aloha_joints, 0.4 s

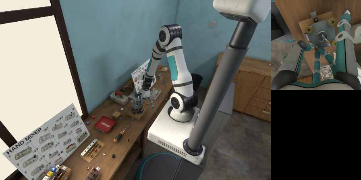R joints 31 27 133 24 19 15, 407 -171 120, 11 9 -99, 36 -93 -5, 11, tips 0 -14 145, 96 -32 143, 10 9 145, -3 13 145, -99 -32 140. Torso joints 742. Base. Camera -21 662 958, 41 -69 -60, -85 -52 2
[0.549, 0.471, 2.315, 0.425, 0.335, 0.255, 0.07, 0.000, -0.014, 0.145, 0.096, -0.032, 0.143, 0.010, 0.009, 0.145, -0.003, 0.013, 0.145, -0.099, -0.032, 0.140, 0.742, 0.000, 0.000, 0.000]

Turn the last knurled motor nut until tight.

[0.530, 0.448, 2.358, 0.422, 0.260, 0.654, 0.11, 0.001, 0.017, 0.120, 0.100, -0.033, 0.140, -0.011, -0.012, 0.122, 0.005, -0.017, 0.123, -0.090, -0.029, 0.145, 0.742, 0.000, 0.000, 0.000]
